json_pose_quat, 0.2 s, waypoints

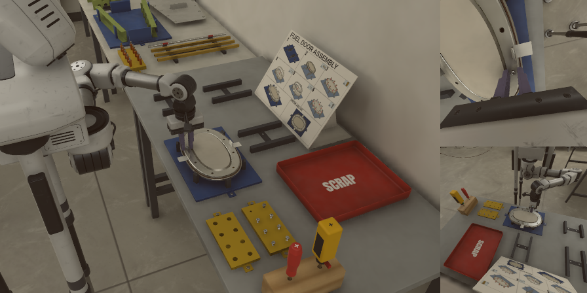R 554 110 913, 1 0 -100, -100 2 -1, 16. Base. Camera 191 -951 1788, 33 71 -62, 91 -41 1
{"arm": {"position": [0.554, 0.110, 0.913], "rotation": [0.003, -0.701, 0.713, -0.003], "gripper": 0.016}, "base": [0.000, 0.000, 0.000]}

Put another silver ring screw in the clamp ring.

{"arm": {"position": [0.555, 0.107, 0.925], "rotation": [0.002, -0.701, 0.714, -0.001]}}
